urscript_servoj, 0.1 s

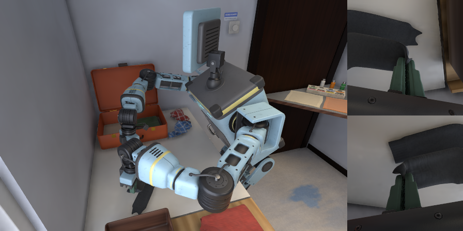R joints 135 11 -110 83 103 -72 44, 557 -15 122, 10 4 -99, -41 91 0, 3. L joints 117 41 -84 94 86 -88 22, 569 210 122, 9 -5 -99, 51 86 0, 3. Torso joints 369. Base. Camera 546 778 773, -23 -83 -50, -96 29 -3
servoj([2.3513, 0.1983, -1.9124, 1.4516, 1.7910, -1.2482, 0.7703]) # right
rq_move(248) # right
servoj([2.0390, 0.7168, -1.4693, 1.6437, 1.4937, -1.5403, 0.3820]) # left
rq_move(248) # left
set_torso([0.369])
set_base([0.000, 0.000, 0.0000])

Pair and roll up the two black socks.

servoj([2.3704, 0.2073, -1.9264, 1.5382, 1.8076, -1.2444, 0.8343]) # right
rq_move(254) # right
servoj([2.0297, 0.7530, -1.4691, 1.7340, 1.5092, -1.5677, 0.4362]) # left
rq_move(254) # left
set_base([0.000, 0.000, -0.0001])
